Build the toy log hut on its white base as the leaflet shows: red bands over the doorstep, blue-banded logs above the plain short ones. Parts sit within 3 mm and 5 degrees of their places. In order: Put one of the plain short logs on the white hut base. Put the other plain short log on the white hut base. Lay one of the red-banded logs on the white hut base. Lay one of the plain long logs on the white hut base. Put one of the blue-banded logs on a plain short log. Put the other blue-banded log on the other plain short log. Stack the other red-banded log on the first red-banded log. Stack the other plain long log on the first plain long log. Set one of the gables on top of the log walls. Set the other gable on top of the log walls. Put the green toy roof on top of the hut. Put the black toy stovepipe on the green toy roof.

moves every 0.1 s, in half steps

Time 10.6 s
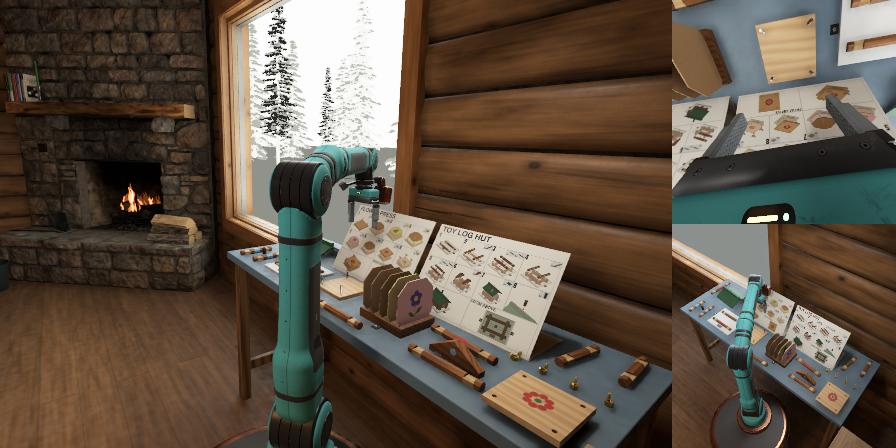C512 R523570589500600500436500576110

R499498498
B500504500
B501513500
B502526500
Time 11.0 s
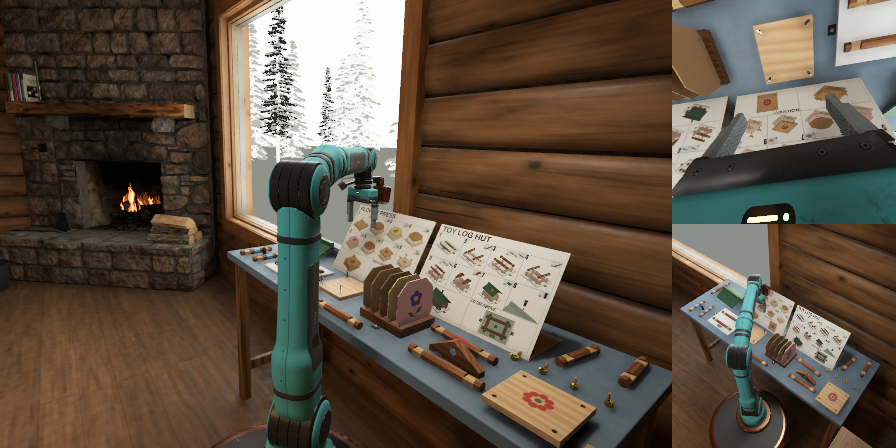C512 R521570591500600500436500576110

B503540500
B504551500
B505559500
R498498499 B505563500
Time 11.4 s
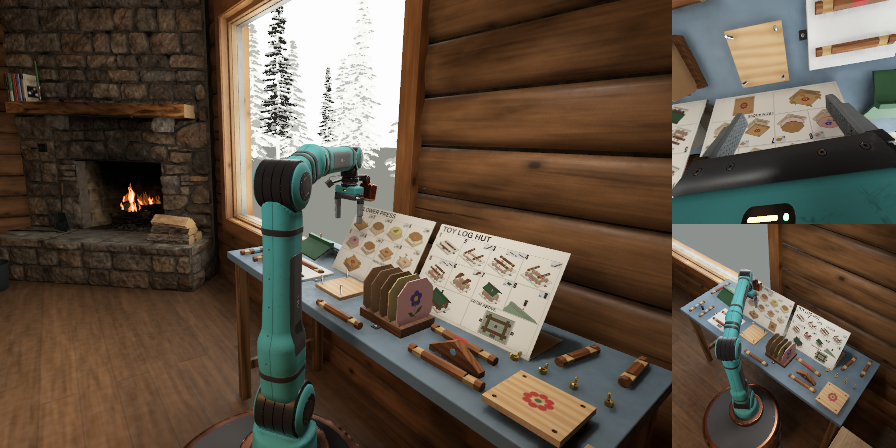C512 R508570609500600500436500576110

B505566500
B505565500
B505561500
B504553500
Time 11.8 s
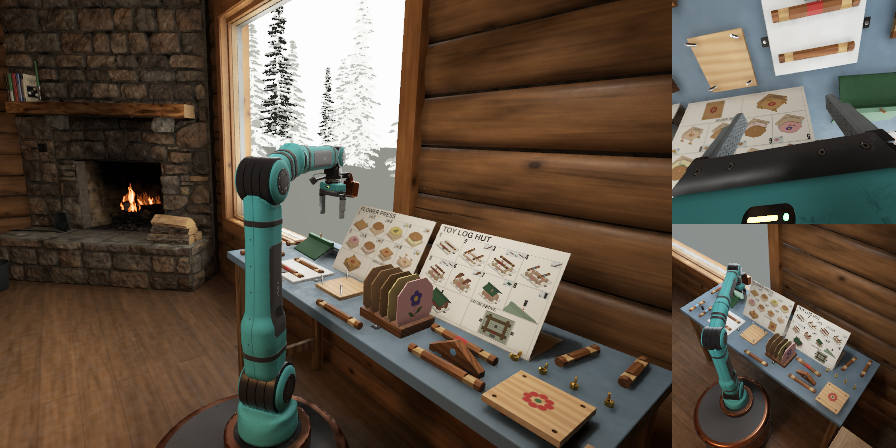C512 R493571630500600499436500576110

B503544500
B502532500
B501518501
hold
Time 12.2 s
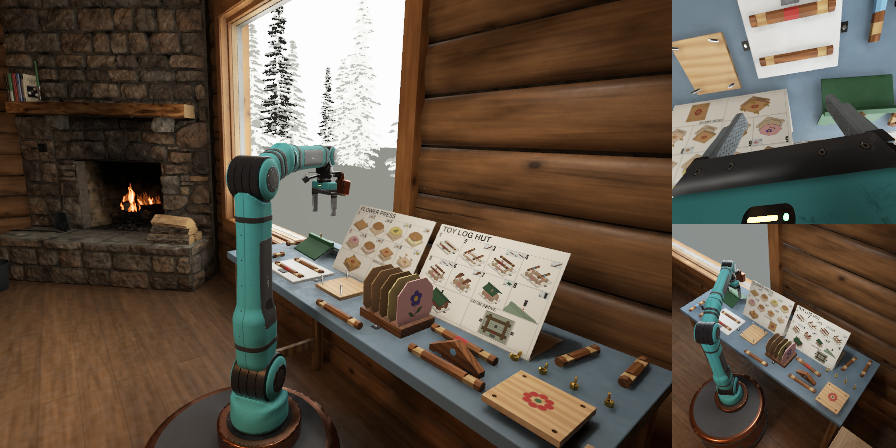C512 R486571640500600499435500576110

hold
hold
hold
R523500479500500500487
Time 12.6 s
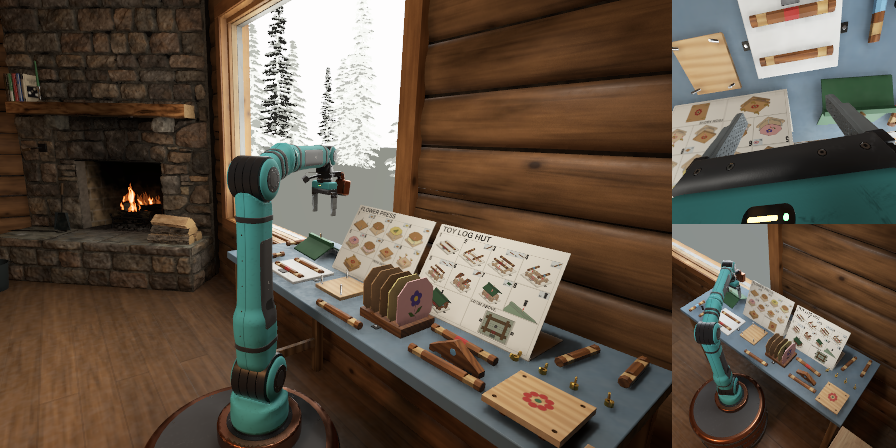C512 R486570639500600500435500576110

R550500454500500500473
R582502420502500499500
R599506399501500498487
R610506384503500495500
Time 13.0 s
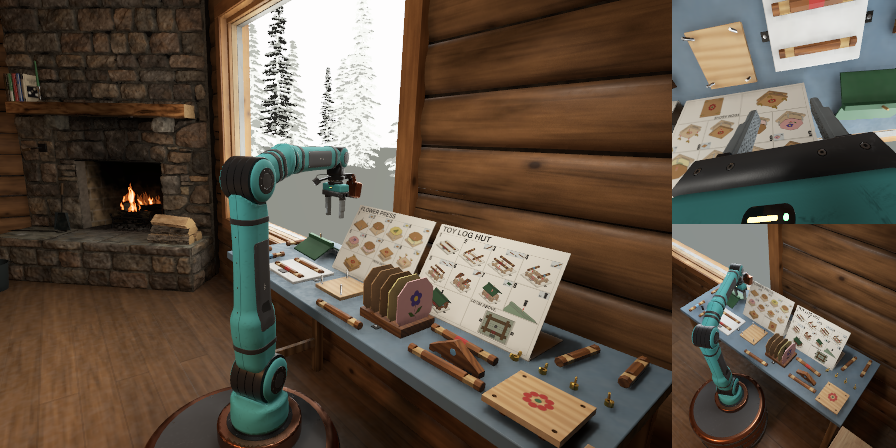C512 R500571626500600500435500576070

R612506377503500495486
R612500371503502495500
R610498369503502495487
R610496367502500493500
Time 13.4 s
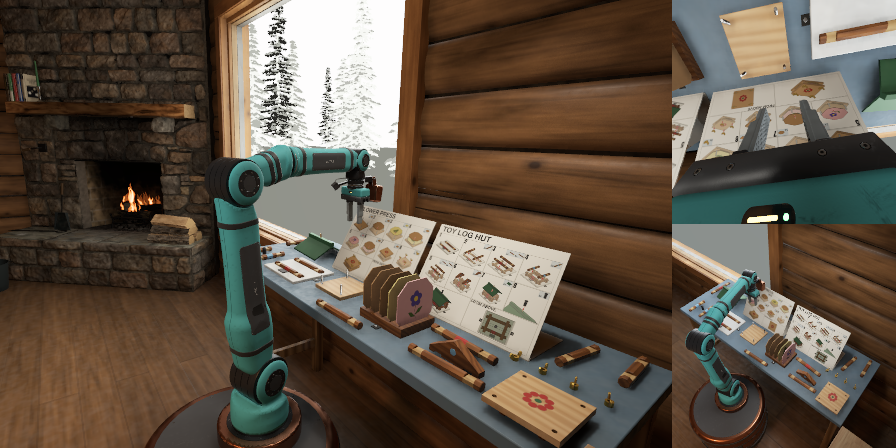C512 R519572605502600503436499577043

R608496368502500493500
R610496367502500493500
R610496367504502493500
R610494367504502493500
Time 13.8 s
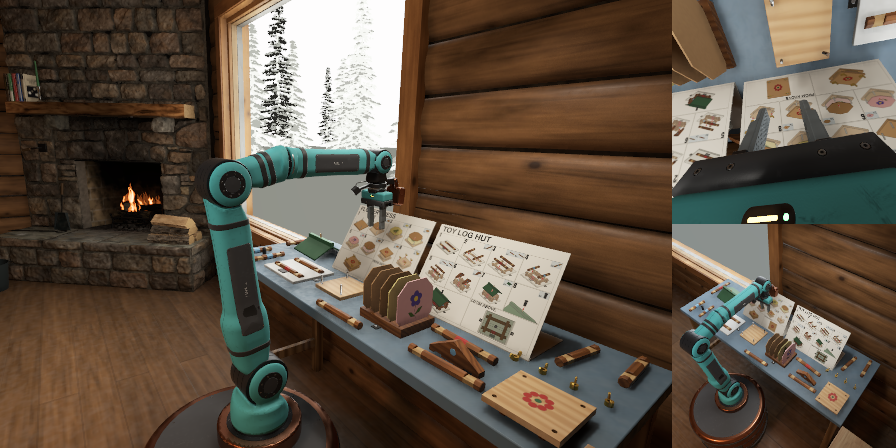C512 R537572582505600506436499577043

R608494368502500491500
R608496368502500491500
R610498369502500491500
R610498367504502493500
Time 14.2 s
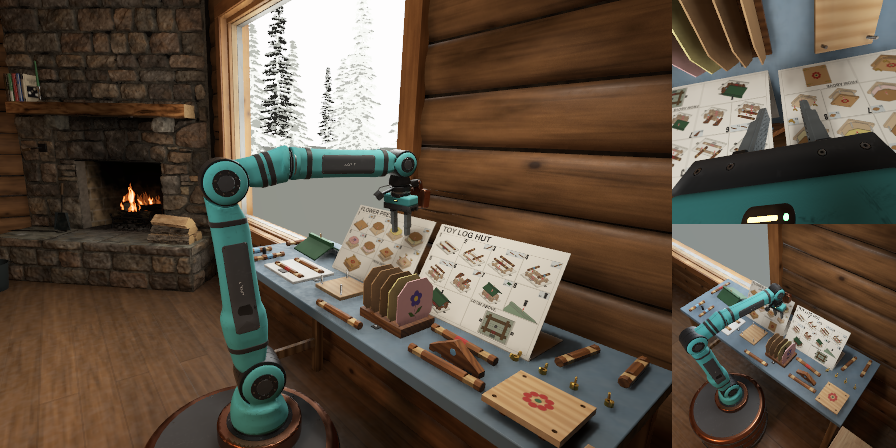C512 R556571560509599508436499577043

R610498369504502493500
R610498367504502491500
R610500369502500491500
R610502369502500491500
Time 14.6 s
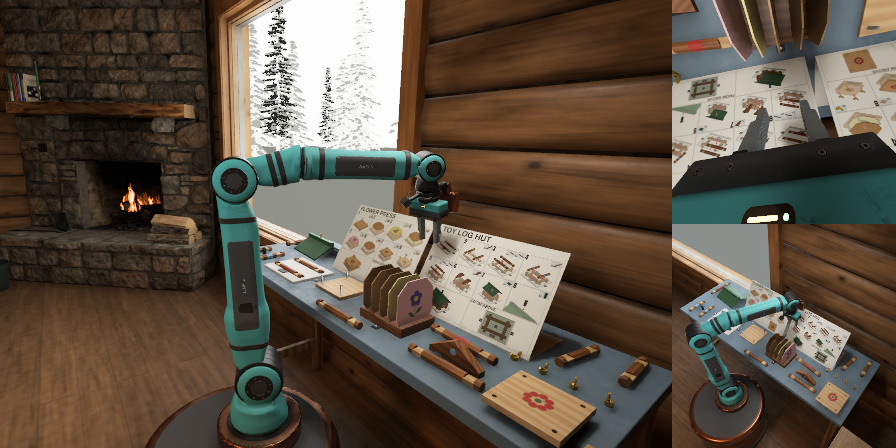C512 R574571538513599511437499577043

R612502371504500493500
R612504371504502493500
R612506371504502493500
R613508373502502491500
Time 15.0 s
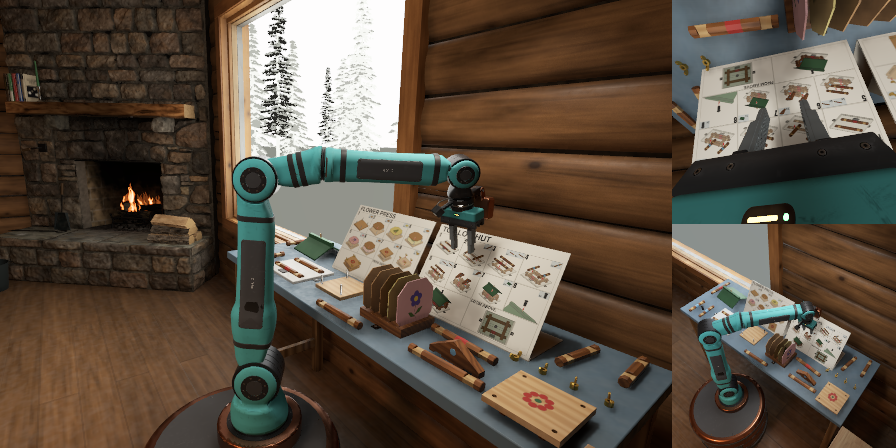C512 R593572516516598515437499578043

R613510375502502493500
R613514375502502493500
R616516376504500493500
R616520378504500493500
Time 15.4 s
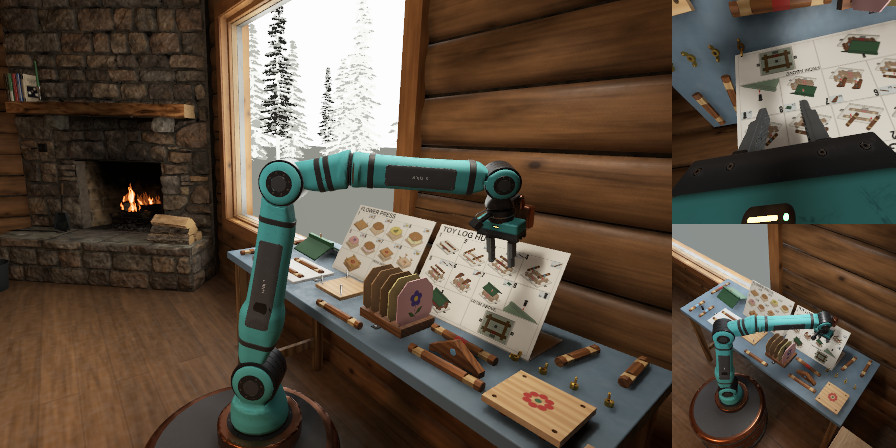C512 R613575494520597517438499578043

R617524382504500493500
R618532384502502493500
R619538388502502493500
R621548393502502493500
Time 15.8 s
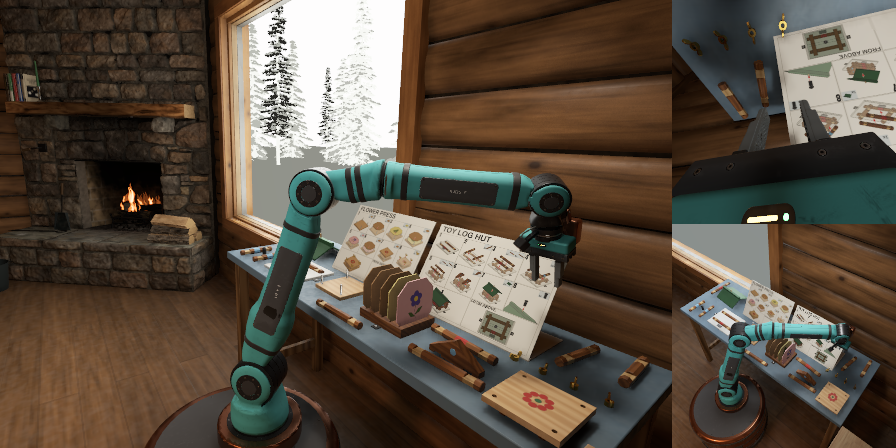C512 R633581474523595519438499578043

R621556402502500493500
R621570412502500493500
R620580422503500495500
R620594437503502495500
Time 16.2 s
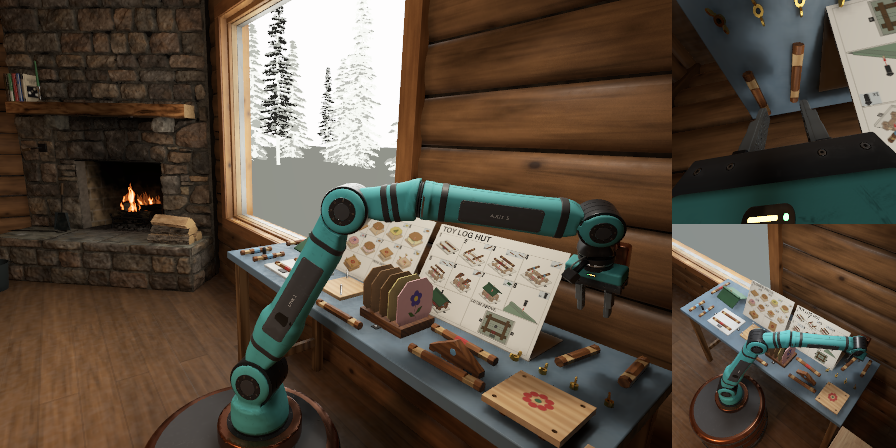C512 R654593459526594521438499578043

R615604451503502495500
R603606468
R589600485501500496500
R568580500
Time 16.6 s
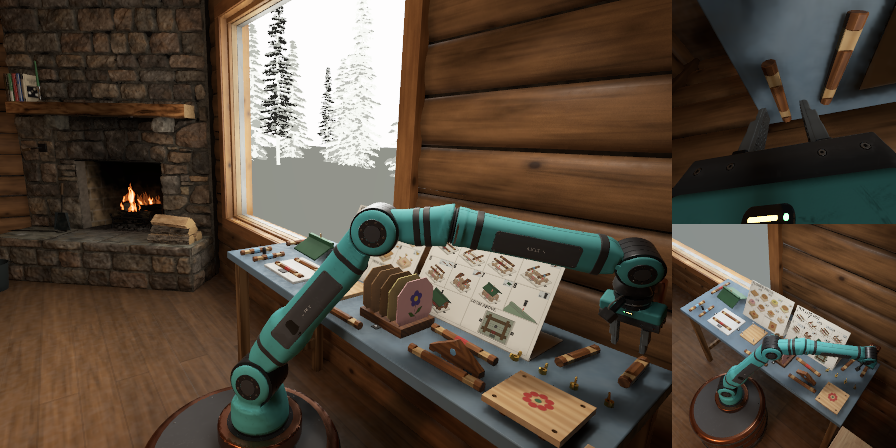C512 R672612454527594522438499579043

R547560506
R524532506
R509514504
hold
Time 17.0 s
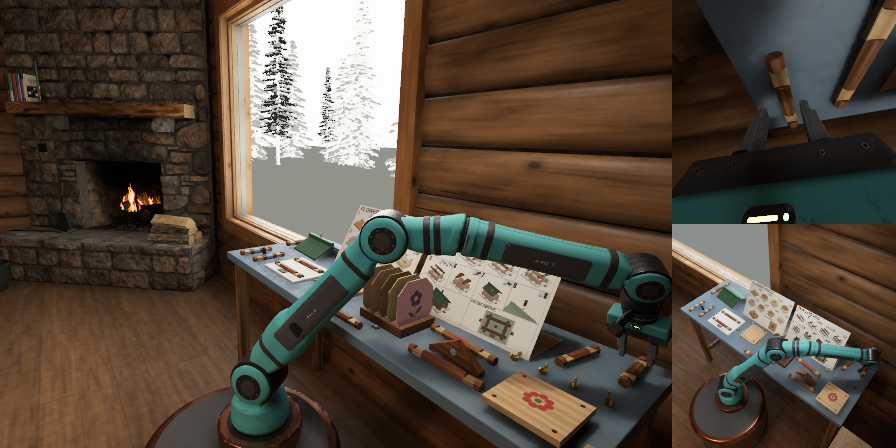C512 R677618454528593522438500579043

hold
hold
R498496501
hold
R496492501
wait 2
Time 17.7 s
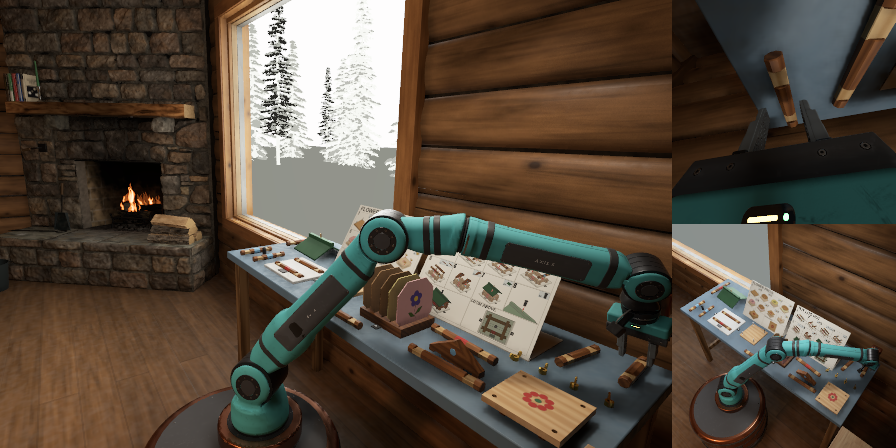C512 R677618454528593522438500579043

hold
hold
R502508506
R507520511
R515536517
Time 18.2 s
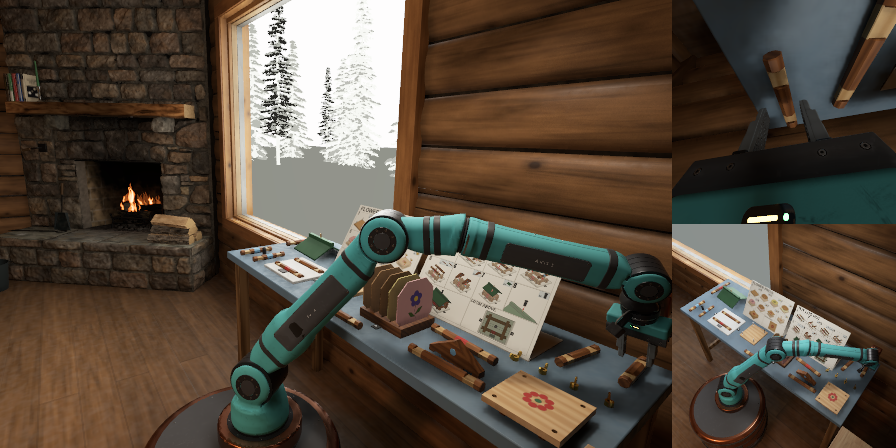C512 R678619455528593522438500579043

R517544518
R514544515
R511538511
R506524507
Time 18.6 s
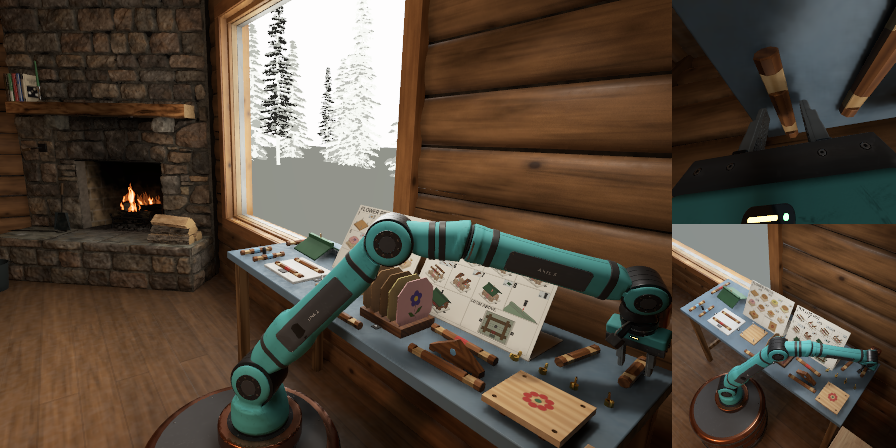C512 R681627458528593522438500579043

R503514505
R501506502
hold
hold
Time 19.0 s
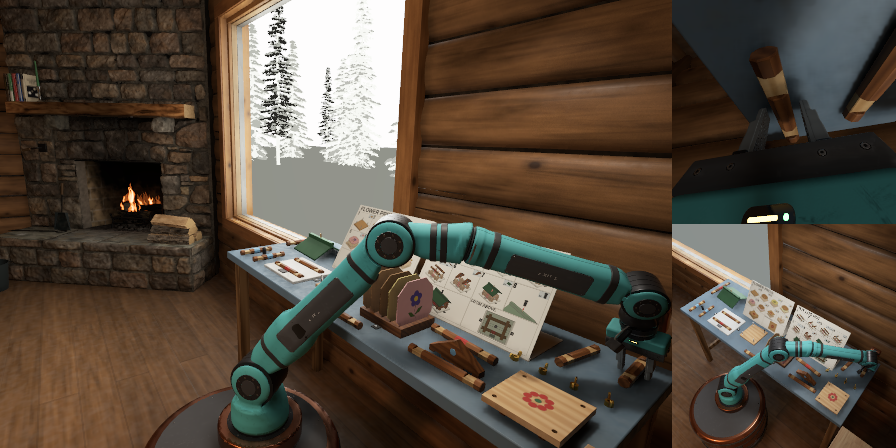C512 R681629458528593522438500579043

R498498501500500500460
R498498501500500500460
R498498501500500500460
hold
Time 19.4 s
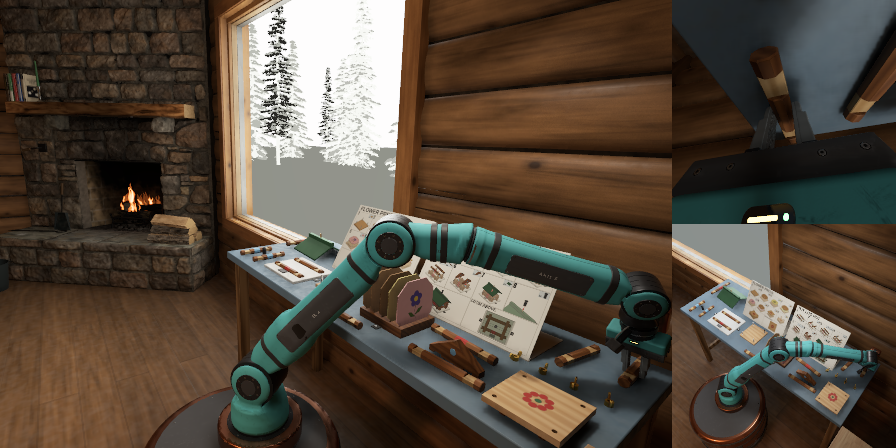C512 R681629458528593522438500579023

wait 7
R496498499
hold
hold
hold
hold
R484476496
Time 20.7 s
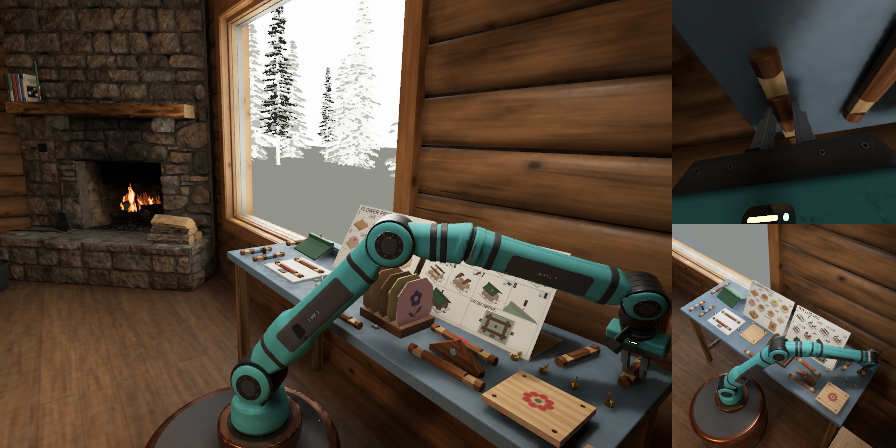C512 R681629458528593522438500579023

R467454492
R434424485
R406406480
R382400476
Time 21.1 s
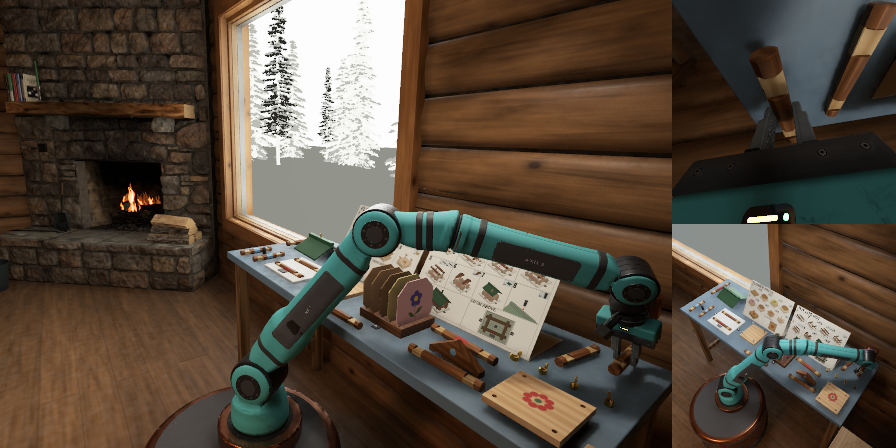C512 R670618456529593522438500579024

R370400479
R363404485
R360406494
R357410507
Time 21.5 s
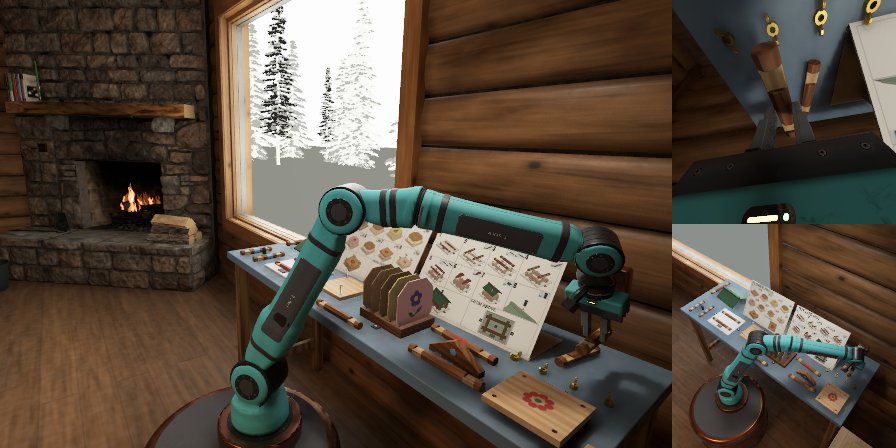C512 R647602454529593522438500579023

R355414516
R355422530
R354428543
R354436560
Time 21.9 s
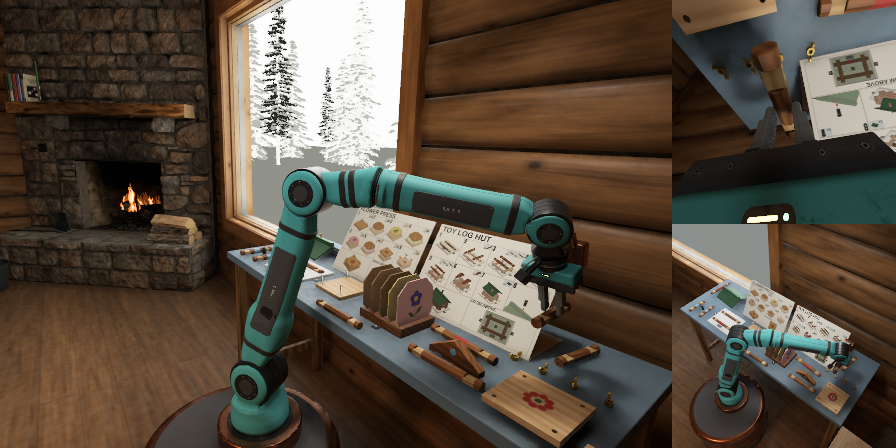C512 R623589459529593522438500579023

R358444573
R364454586500502500500
R369460597
R373468604
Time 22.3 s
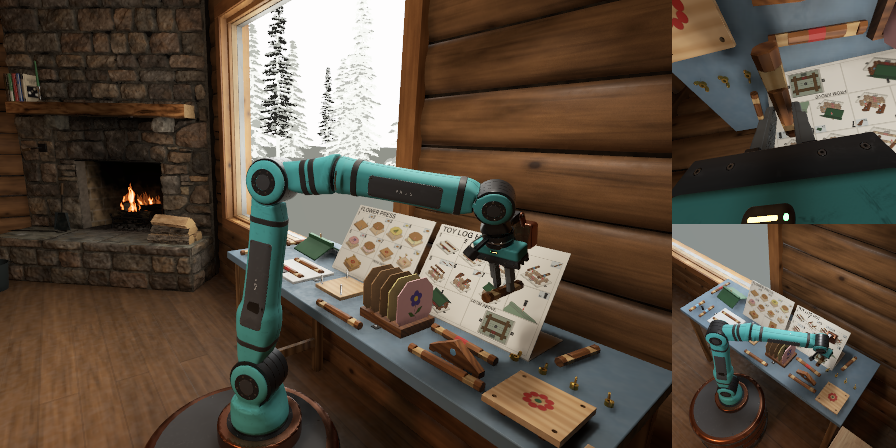C512 R600581474529593521439501579023

R376472610
R380480615
R383484620
R386490624
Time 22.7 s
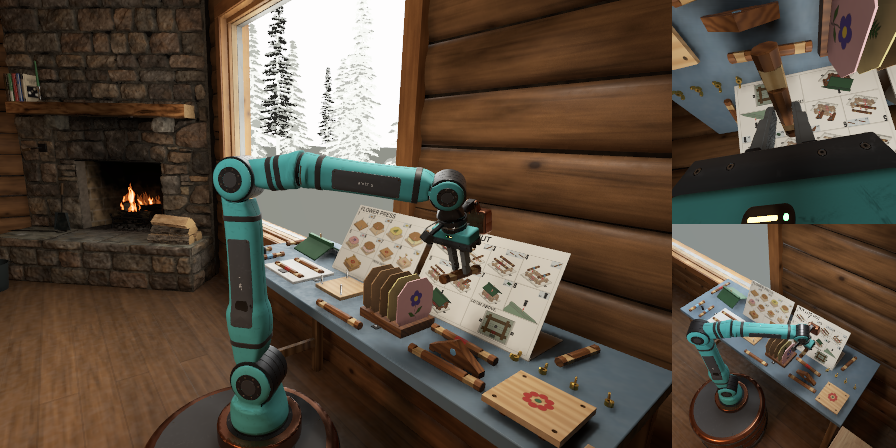C512 R580578494529593521439501580023

R388492625502500501500
R391496626
R393498628
R394502632
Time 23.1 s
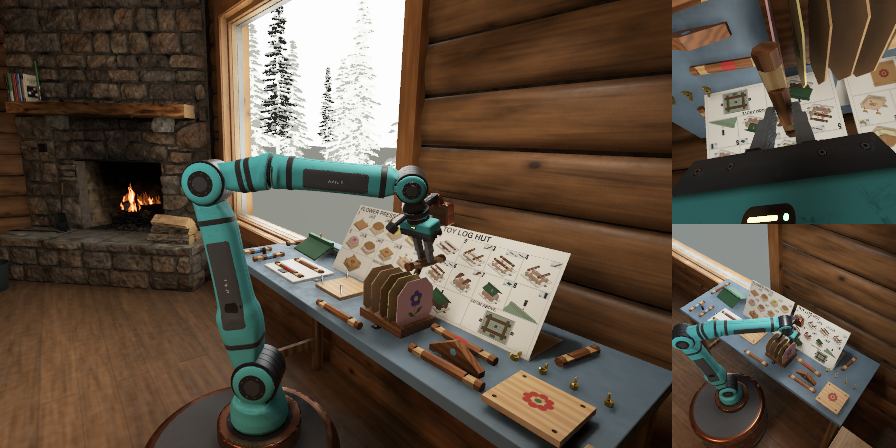C512 R561578516529593521440501580023

R396506631
R400508630502502499500
R404510627
R408512622
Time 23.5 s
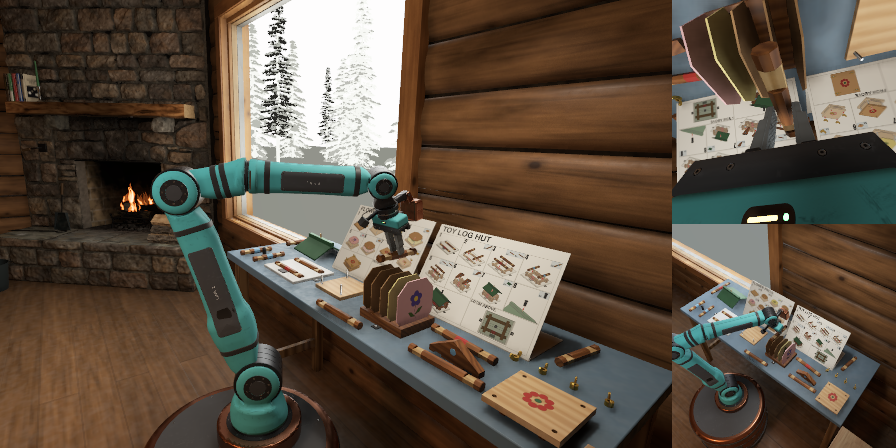C512 R545580538529593521441501580023

R411514617
R416516611
R419518608
R421520608502500501500
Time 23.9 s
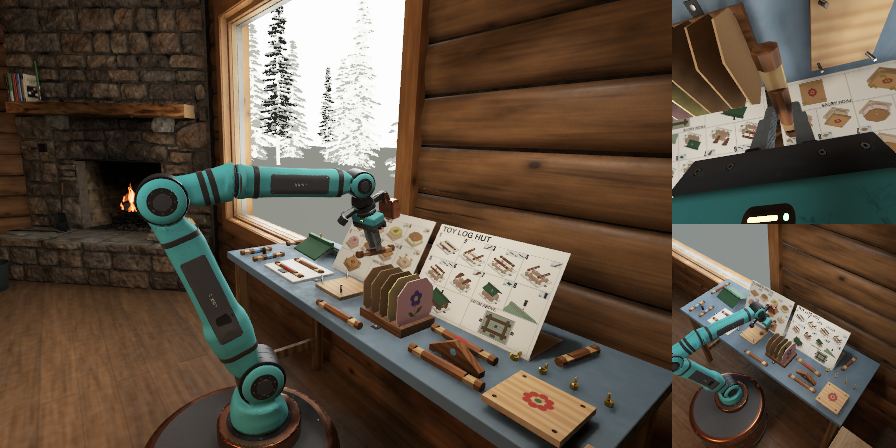C512 R531583557530593520441501580023

R421522606
R421522606
R420526604
R418528603
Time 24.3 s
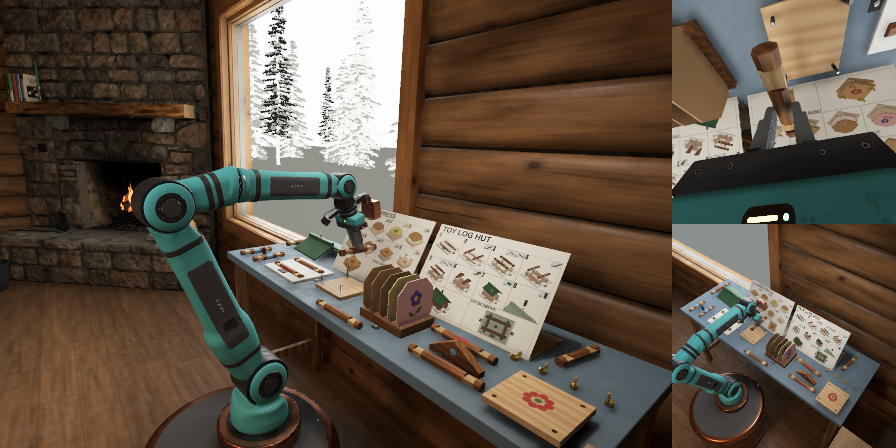C512 R517588575530593520441501581023

R418530603
R413534602
R409540603
R403548602
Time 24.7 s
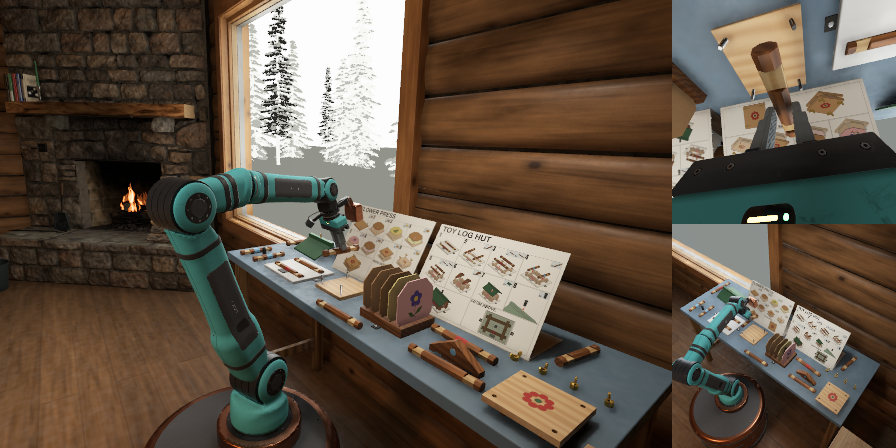C512 R503594592530593521441501581023

R397554604
R392562601501500502500
R389572598
R395580588
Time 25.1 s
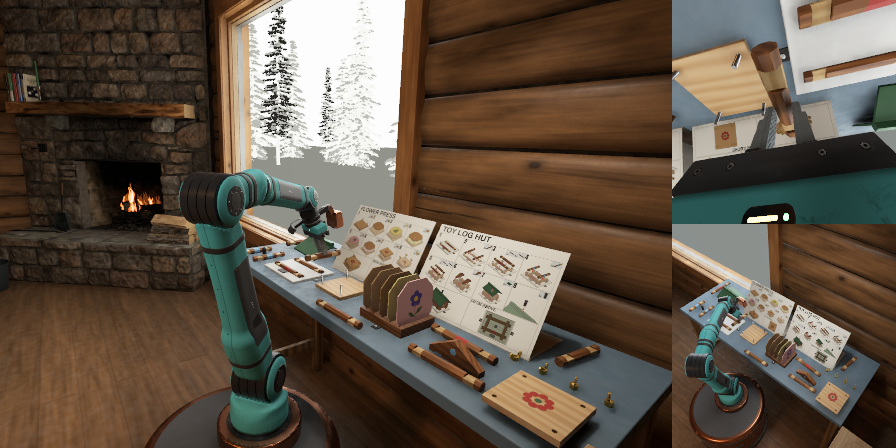C512 R485605609530593520441501581023

R404584573
R425580553
R449568532
R472548518
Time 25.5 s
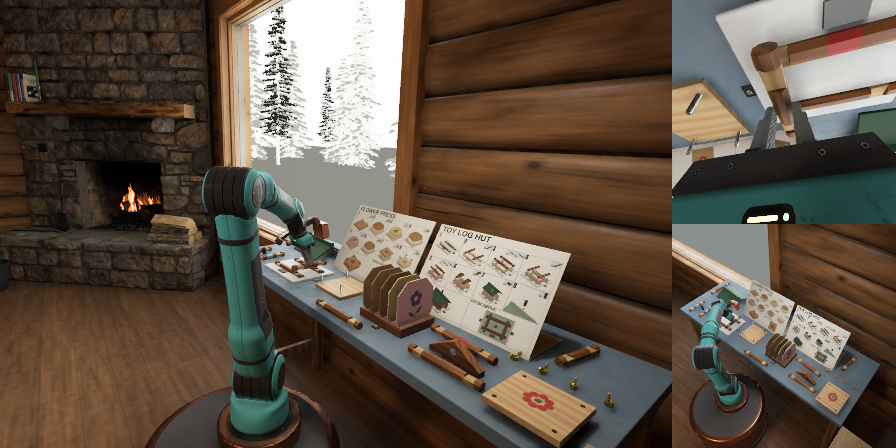C512 R473619618530593521441501581023

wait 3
R498498499
hold
hold
R500496500499500498500
